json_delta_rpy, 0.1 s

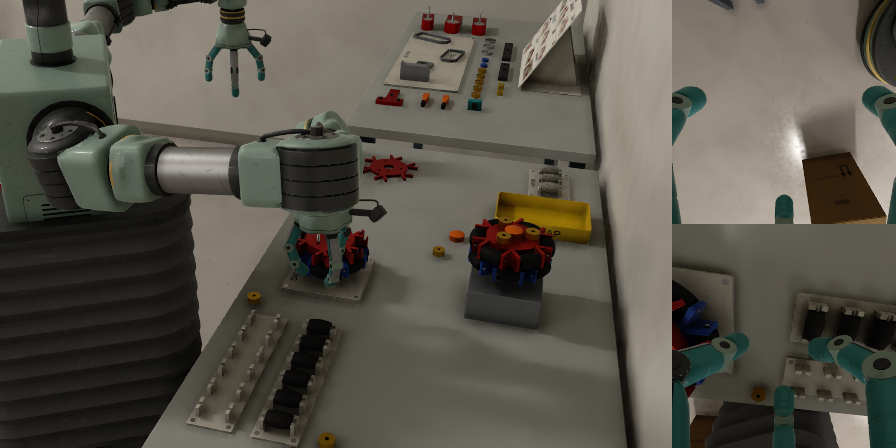R 412 -172 935, 1 1 -100, -79 -61 -1, 52, tips 0 -40 147, 26 15 147, -27 16 147. L 397 608 1000, 0 0 -100, -16 -99 0, 133, tips 0 75 147, 64 -37 147, -65 -37 146. Base. Camera 118 -1229 1651, 25 83 -50, 96 -27 2

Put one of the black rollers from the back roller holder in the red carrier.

{"right": {"position": {"x": -2.5, "y": -8.0, "z": -12.6}, "rotation": {"roll": 0.0, "pitch": 0.1, "yaw": 3.9}, "grip": 0.28, "thumb": {"thumb_x": 0.0, "thumb_y": 5.4, "thumb_z": 0.0}, "index": {"index_x": -1.2, "index_y": -1.6, "index_z": 0.1}, "middle": {"middle_x": 2.2, "middle_y": -0.8, "middle_z": 0.0}}}
